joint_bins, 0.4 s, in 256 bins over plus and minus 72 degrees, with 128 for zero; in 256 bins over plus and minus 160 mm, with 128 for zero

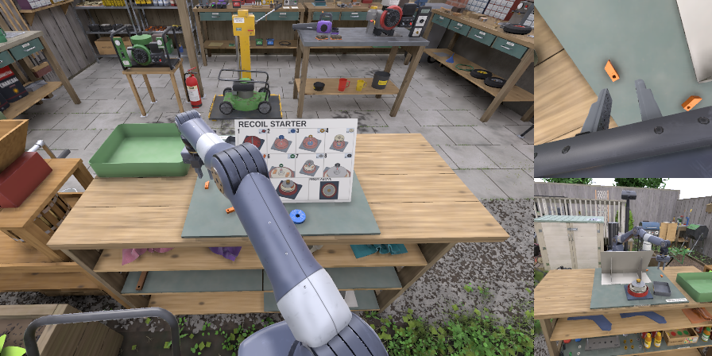R joints -20 69 26 -3 85 42, 687 221 89, 2 -4 -100, -37 -93 3, 34. Torso joints 531. Base. Camera 22 137 690, 70 -15 -70, -22 -98 0

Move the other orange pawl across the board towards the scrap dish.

126 111 155 122 119 158 79 128 128 128 128
